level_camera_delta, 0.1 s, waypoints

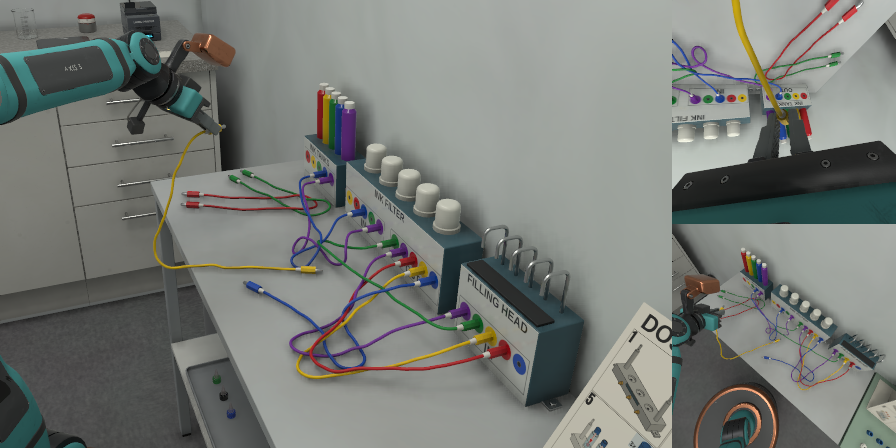R -235 475 1307, 48 70 52, -73 0 68, 13. Camera 710, 1 46 89, 100 -2 0

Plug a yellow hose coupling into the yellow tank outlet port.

R509412452500506499488
